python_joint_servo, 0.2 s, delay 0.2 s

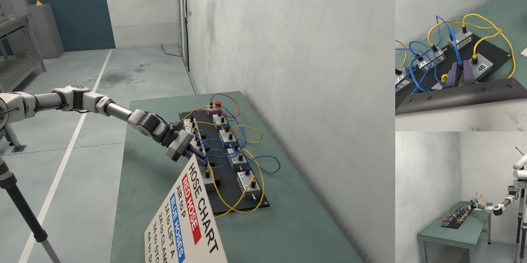R joints -63 72 99 111 135 29 -30, 848 -71 77, 72 -51 -47, -57 -82 1, 13. Torso joints 687. Base. Camera 683 -739 648, 18 82 -55, 97 -23 -2
arm.servo_j([-1.108, 1.264, 1.721, 1.929, 2.350, 0.512, -0.517])
arm.gripper.move(0.013)
torso.move(0.687)
base.move(0.000, 0.000, 0.000)

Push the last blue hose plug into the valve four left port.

arm.servo_j([-1.097, 1.303, 1.723, 1.885, 2.282, 0.472, -0.483])
arm.gripper.move(0.000)
